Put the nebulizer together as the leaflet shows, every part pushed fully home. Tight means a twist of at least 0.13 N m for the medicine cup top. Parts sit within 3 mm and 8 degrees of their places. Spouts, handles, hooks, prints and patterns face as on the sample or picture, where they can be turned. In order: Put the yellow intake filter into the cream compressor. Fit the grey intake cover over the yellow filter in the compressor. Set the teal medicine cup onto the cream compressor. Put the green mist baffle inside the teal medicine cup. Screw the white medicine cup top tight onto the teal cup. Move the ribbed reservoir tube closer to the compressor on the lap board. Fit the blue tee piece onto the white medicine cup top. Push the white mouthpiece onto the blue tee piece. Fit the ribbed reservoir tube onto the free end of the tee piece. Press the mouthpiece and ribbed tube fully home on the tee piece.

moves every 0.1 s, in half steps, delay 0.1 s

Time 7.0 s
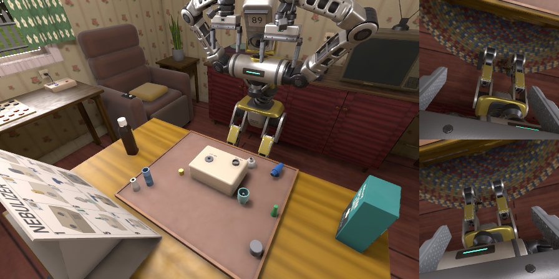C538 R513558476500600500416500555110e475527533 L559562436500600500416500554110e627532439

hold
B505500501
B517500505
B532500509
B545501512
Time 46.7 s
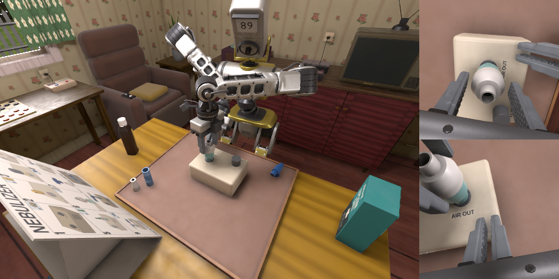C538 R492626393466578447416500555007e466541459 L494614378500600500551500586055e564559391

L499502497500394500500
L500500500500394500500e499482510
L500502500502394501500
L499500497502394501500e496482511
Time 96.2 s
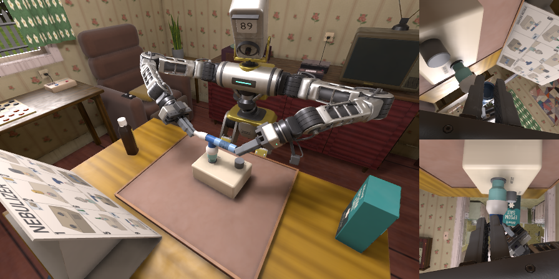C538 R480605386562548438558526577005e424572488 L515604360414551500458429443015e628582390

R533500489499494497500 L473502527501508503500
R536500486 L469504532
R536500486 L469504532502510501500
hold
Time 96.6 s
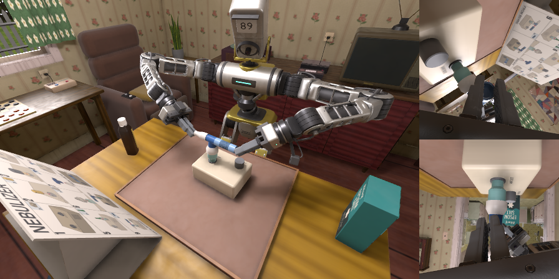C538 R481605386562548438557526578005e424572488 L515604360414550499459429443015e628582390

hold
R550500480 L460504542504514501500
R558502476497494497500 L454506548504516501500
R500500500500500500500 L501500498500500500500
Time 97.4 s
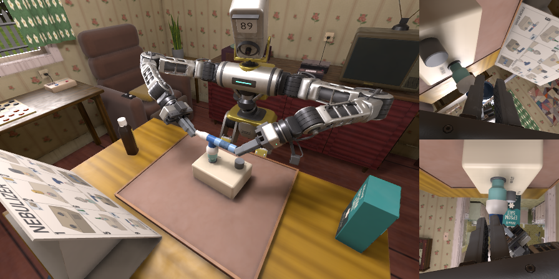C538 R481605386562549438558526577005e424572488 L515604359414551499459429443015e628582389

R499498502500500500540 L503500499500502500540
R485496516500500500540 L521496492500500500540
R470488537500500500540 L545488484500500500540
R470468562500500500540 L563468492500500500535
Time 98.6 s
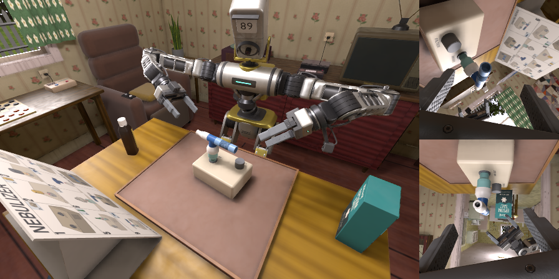C538 R474594405562548438558526577090e421572508 L534593359414551500459429443090e639584398

L500500500
hold
hold
hold
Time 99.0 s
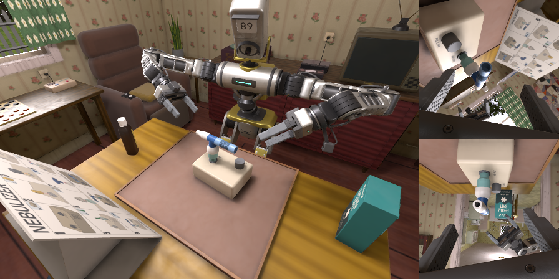C538 R474594405562548438558526577090e421572508 L534593359414551500459429443090e640584398

hold
hold
hold
hold
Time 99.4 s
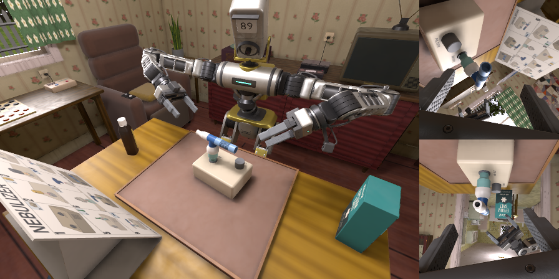C538 R474594405562548438558526577090e421572508 L534593359414551500459429443090e640584398

done
